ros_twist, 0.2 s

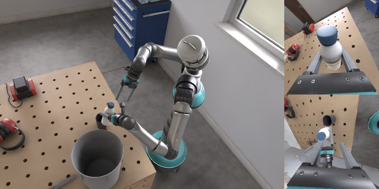R 347 249 1180, 24 38 -90, -76 -50 -41, 58. L 426 301 1070, 75 -42 -51, -64 -68 -37, 54. Camera 85 963 2094, 14 -64 -75, -95 -30 8

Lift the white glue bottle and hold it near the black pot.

right_twist: {linear: {x: 0.000, y: 0.000, z: 0.000}, angular: {x: 0.00, y: 0.00, z: 0.00}}
right_gripper: {position: 0.058}
left_twist: {linear: {x: -0.141, y: -0.045, z: -0.023}, angular: {x: 0.22, y: -0.13, z: -0.36}}
left_gripper: {position: 0.045}
